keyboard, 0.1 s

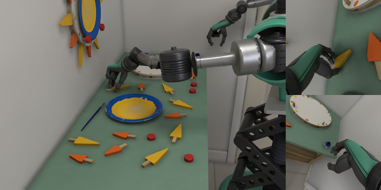R 385 501 1554, 0 100 0, -92 0 38, 34, tips 15 22 124, 24 72 126, 7 71 125, -10 40 66, -21 39 60. L -149 585 1217, -42 90 -13, 48 10 -87, 26, tips 15 -22 124, 24 -70 125, 6 -55 125, -10 -41 58, -21 -41 53. Base. Camera 603, -1 46 89, 100 3 0

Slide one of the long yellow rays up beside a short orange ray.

R> x1 L> d7 s1 x15 index 0 -1 0 ring 0 -1 -1
